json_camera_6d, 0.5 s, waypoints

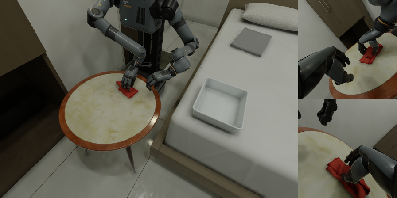R -129 -83 978, -21 86 47, -40 36 -84, 36, tips 17 21 124, 26 73 125, 6 74 125, -15 73 121. L 20 -79 894, -42 68 60, 84 4 54, 33, tips 16 -22 123, 26 -71 125, 6 -72 125, -15 -72 121. Camera 1285, 3 -64 -77
{"right": {"position": [-0.129, -0.083, 0.978], "rotation": [0.889, 0.370, -0.269, -0.404, 0.362, -0.840], "gripper": 0.036, "thumb": [0.017, 0.021, 0.124], "index": [0.026, 0.073, 0.125], "middle": [0.006, 0.074, 0.125], "ring": [-0.015, 0.073, 0.121]}, "left": {"position": [0.020, -0.079, 0.894], "rotation": [-0.344, -0.734, 0.586, 0.841, 0.037, 0.539], "gripper": 0.033, "thumb": [0.016, -0.022, 0.123], "index": [0.026, -0.071, 0.125], "middle": [0.006, -0.072, 0.125], "ring": [-0.015, -0.072, 0.121]}}

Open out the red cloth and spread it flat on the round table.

{"right": {"position": [-0.120, -0.081, 0.986], "rotation": [0.870, 0.398, -0.292, -0.451, 0.400, -0.798], "gripper": 0.018, "thumb": [0.017, 0.029, 0.124], "index": [0.024, 0.060, 0.125], "middle": [0.006, 0.062, 0.125], "ring": [-0.014, 0.063, 0.121]}, "left": {"position": [0.019, -0.080, 0.894], "rotation": [-0.343, -0.734, 0.586, 0.841, 0.037, 0.539], "gripper": 0.034, "thumb": [0.016, -0.022, 0.123], "index": [0.026, -0.071, 0.125], "middle": [0.006, -0.072, 0.125], "ring": [-0.015, -0.072, 0.121]}}
